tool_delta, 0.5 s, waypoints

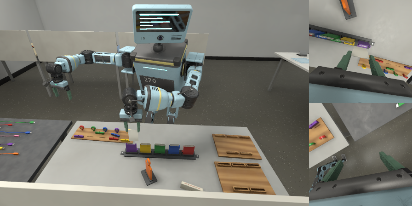R -649 618 1018, 0 100 0, -95 0 33, 110. L -114 618 674, 1 100 0, -100 1 5, 53. Base. Camera 816, 0 55 83, 100 -1 0

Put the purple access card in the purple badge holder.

R500500500 L506516514500500500496
